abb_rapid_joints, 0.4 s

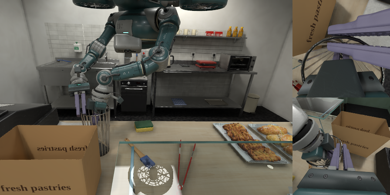R joints 45 -6 -54 36 -90 28 -64, 460 134 1115, 39 77 -50, 88 -47 -5, 9. L joints 43 24 -64 66 41 -60 21, 433 148 1025, 30 -6 -95, -32 -95 -4, 7. Torso joints 850. Camera 685 656 1395, -70 -61 -37, -67 74 4
T_ROB_R: MoveAbsJ [44.8,-6.4,-54.3,36.2,-90.1,28.1,-64.3], vmax, fine, tool0;
T_ROB_R: g_MoveTo 9.2;
T_ROB_L: MoveAbsJ [43.1,23.8,-64.0,66.1,41.0,-60.2,21.4], vmax, fine, tool0;
T_ROB_L: g_MoveTo 7.0;
Set_torso [850.1];

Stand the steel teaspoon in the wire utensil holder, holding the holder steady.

T_ROB_R: MoveAbsJ [44.6,-6.3,-54.2,36.3,-90.0,28.0,-64.5], vmax, fine, tool0;
T_ROB_R: g_MoveTo 7.1;
T_ROB_L: MoveAbsJ [40.4,30.7,-62.8,81.3,36.1,-61.9,28.2], vmax, fine, tool0;
T_ROB_L: g_MoveTo 4.1;
